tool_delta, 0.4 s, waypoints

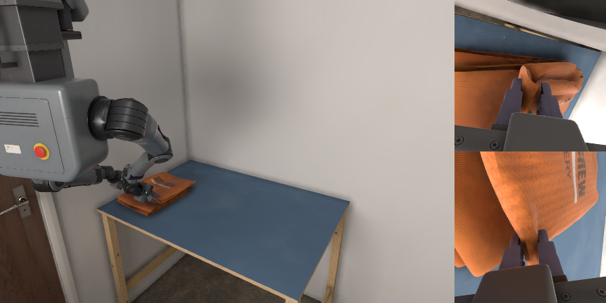R -393 817 1414, 39 70 60, 39 -71 58, 22. L -573 815 1556, 31 70 64, 30 -71 64, 24. Base. Camera 892, 0 37 93, 100 1 0

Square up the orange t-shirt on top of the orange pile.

R500494499500500500488 L501492499500500500487 B500500500
